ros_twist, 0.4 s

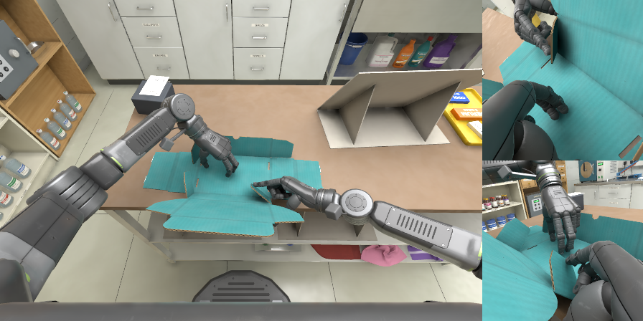R 325 -70 874, -17 74 -65, 87 42 26, 72, tips 15 -12 123, 16 106 124, 6 44 74, -10 40 66, -21 39 60. L 448 73 857, -6 2 -100, 33 94 0, 60, tips 15 -8 124, 23 -83 125, 6 -83 124, -10 -40 65, -22 -39 58. Base. Head 0 55. Camera 63 -1 1454, 57 0 -82, 0 -100 0

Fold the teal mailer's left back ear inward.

right_twist: {linear: {x: 0.004, y: 0.005, z: -0.003}, angular: {x: 0.00, y: 0.00, z: 0.00}}
right_gripper: {position: 0.071}
right_thumb: {thumb_x: 0.000, thumb_y: 0.000, thumb_z: 0.000}
right_index: {index_x: -0.003, index_y: -0.001, index_z: -0.001}
right_middle: {middle_x: 0.000, middle_y: 0.000, middle_z: 0.000}
right_ring: {ring_x: 0.000, ring_y: 0.000, ring_z: 0.000}
right_little: {little_x: 0.000, little_y: 0.000, little_z: 0.000}
left_twist: {linear: {x: 0.000, y: 0.000, z: 0.000}, angular: {x: 0.00, y: 0.00, z: 0.00}}
left_gripper: {position: 0.061}
left_thumb: {thumb_x: 0.000, thumb_y: 0.000, thumb_z: 0.000}
left_index: {index_x: 0.000, index_y: 0.000, index_z: 0.000}
left_middle: {middle_x: 0.000, middle_y: 0.000, middle_z: 0.000}
left_ring: {ring_x: 0.000, ring_y: 0.000, ring_z: 0.000}
left_little: {little_x: 0.000, little_y: 0.000, little_z: 0.000}
cmd_vel: {linear: {x: 0.000, y: 0.000}, angular: {z: 0.000}}
head: {pan: 0.00, tilt: 0.00}
